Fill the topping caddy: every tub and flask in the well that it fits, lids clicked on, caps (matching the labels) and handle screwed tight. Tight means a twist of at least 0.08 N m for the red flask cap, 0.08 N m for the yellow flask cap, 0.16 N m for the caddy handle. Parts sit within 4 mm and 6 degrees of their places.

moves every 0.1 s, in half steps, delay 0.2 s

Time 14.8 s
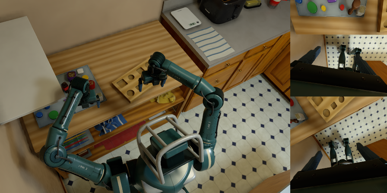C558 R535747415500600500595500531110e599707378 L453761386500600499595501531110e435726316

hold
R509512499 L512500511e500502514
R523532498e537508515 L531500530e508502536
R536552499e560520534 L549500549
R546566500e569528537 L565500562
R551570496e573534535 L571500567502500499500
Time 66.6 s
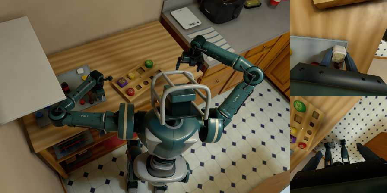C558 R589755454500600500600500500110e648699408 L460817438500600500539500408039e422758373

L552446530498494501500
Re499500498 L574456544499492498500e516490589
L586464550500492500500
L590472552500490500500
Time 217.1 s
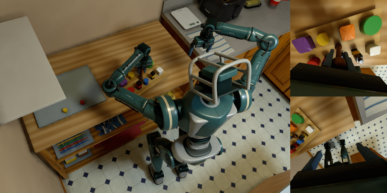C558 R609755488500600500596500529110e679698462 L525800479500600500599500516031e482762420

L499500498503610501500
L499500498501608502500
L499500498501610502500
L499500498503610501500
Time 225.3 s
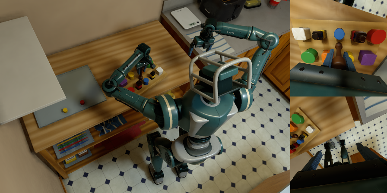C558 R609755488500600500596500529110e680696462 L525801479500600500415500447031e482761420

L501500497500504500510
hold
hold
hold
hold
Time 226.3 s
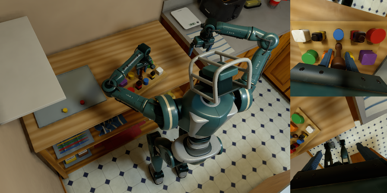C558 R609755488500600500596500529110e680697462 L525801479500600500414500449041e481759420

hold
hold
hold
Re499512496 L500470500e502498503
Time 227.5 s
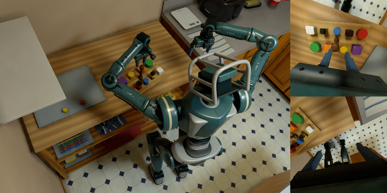C558 R609755488500600500596500529110e679698461 L522778478500600500417500444041e481743417

L464506479500464500500
L464510479500464500500
L465512481498464501500
L465514481498462501500
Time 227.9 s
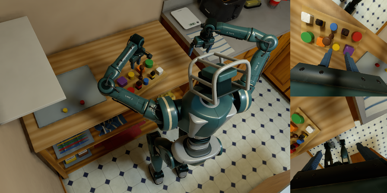C558 R609755488500600500596500529110e679698461 L513777472501600500438501421041e477744409

L465514481500462500500
L464514479500464500500
L465512481499464498500
L465512481499464498500
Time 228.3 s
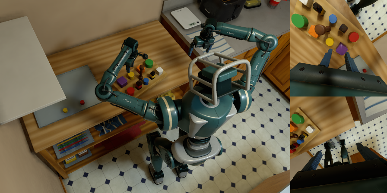C558 R609755488500600500596500529110e679698461 L505780468500600500463500407041e474746402

L465514481500464500500
L465514481500464500500
L465512481500464500500
L465512481498464501500
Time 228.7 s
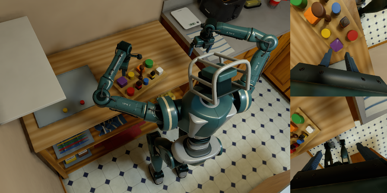C558 R609755488500600500596500529110e679698461 L497783463501600500490500400041e473749395

L465514481498464501500
L464514479500464500500
L467512481500466500500
L480506489500480500500
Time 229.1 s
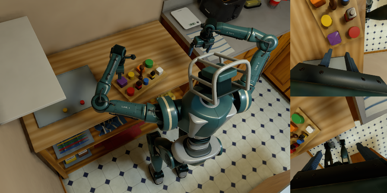C558 R609755488500600500596500529110e679698461 L489786459500600500518500402041e471751389

L493502497500494500500
hold
hold
Re499510498 L486506490500484500500e500512490
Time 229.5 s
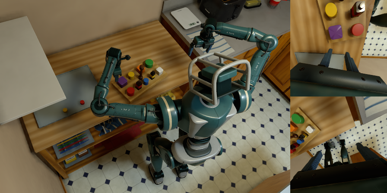C558 R609755488500600500596500529110e679698461 L485788456501600500534500406041e471752385

L470512482500468500500
L464512479500464500500
L463512482500464500500
L464514479500462500500
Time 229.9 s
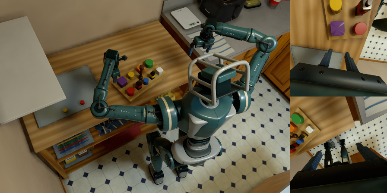C558 R609755488500600500596500530110e679700461 L481789454501600500545500411041e471754382

L464514479500464500500
L465512481500464500500
L465512481500464500500
L465514481500464500500
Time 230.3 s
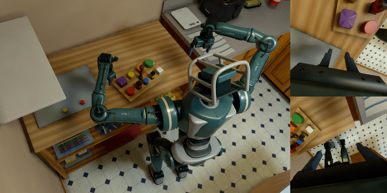C558 R609755488500600500596500529110e679700461 L472792449500600500570500429041e471755377

L464514479499464498500
L465512481499464498500
L465512481500464500500
L465514481498464501500
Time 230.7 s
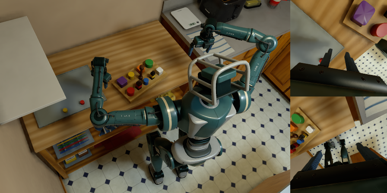C558 R609755488500600500596500529110e679700461 L465795445501600500587499451041e472756372

L464514479498462501500
L464512479500462500500
L465512481500464500500
L465514481500464500500
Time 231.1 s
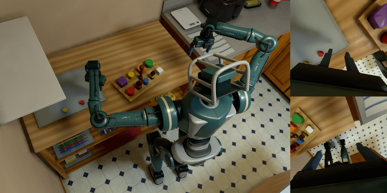C558 R609755488500600500596500529110e679700461 L458798441501600499597499475041e472757369

L466514480500464500500
L465514481500464500500
L465514481500464500500
L464516479500464500500
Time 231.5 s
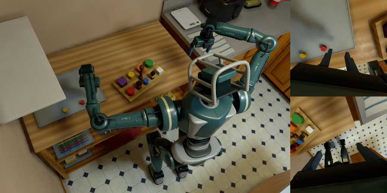C558 R609755488500600500596500529110e679700461 L449801436501600500600499506041e473757366

L464516479500464500500
L465518481500464500500
L466524480500466500500
L467532481500478500500
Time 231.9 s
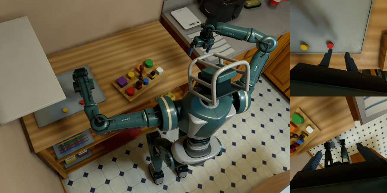C558 R609755488500600500596500529110e679700461 L441805431501600500594499533041e473757364

L473538485500490500500
L484526491
hold
hold
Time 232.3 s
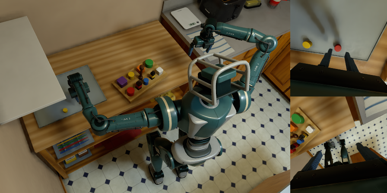C558 R609755488500600500596500529110e679700461 L435812427501600500588499547041e473758363

hold
L499516503499500503497
L499532503
L499536503
L498534501
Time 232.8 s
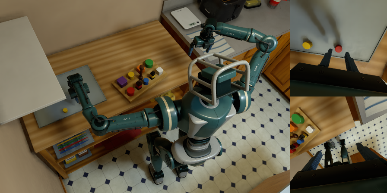C558 R609755488500600500596500529110e679700461 L434813427500600500588500547039e473758363

L498528501
L500520500
L500510500
hold
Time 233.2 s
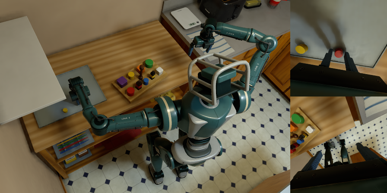C558 R609755488500600500596500529110e679700461 L434821428500600500588500547038e473758364

L500500500
L501500502500500500463
hold
hold
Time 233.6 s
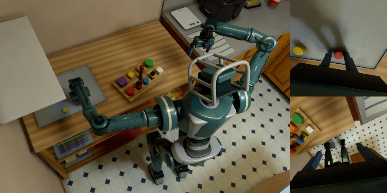C558 R609755488500600500596500529110e679700461 L434822428500600500588500547038e473759364

hold
hold
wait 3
L513474505500498500500
L531452510500492500500
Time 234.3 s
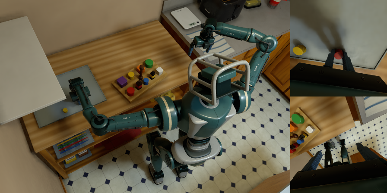C558 R609755488500600500596500529110e679700461 L434822428500600500588500547025e473759364

L550450516500480500500
L564458522501468497500
L570468524501464497500
L574474526499464498500
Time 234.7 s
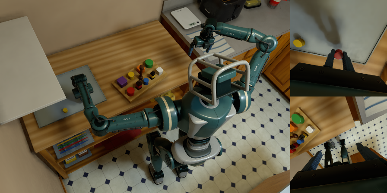C558 R609755488500600500596500529110e679700461 L441814430499600500585501553025e473758362

L574476526499464498500
L573478525499464498500
L573480525502462499500
L574480526502462499500
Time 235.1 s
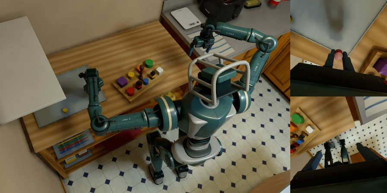C558 R609755488500600500596500529110e679700461 L457808436500600499567501574025e473758363

L573478527499464498500
L571478526499464498500
Re502500499 L573480525501464497500e496490532
L573480525501464497500
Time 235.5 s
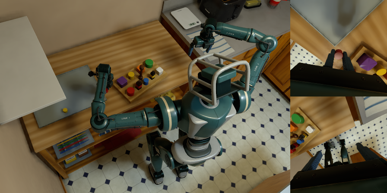C558 R609755488500600500596500529110e679700461 L473803442499600500544501590025e472758367

L571478526500462500500
L571480526499462498500
L573478525499464498500
L573478525500464500500
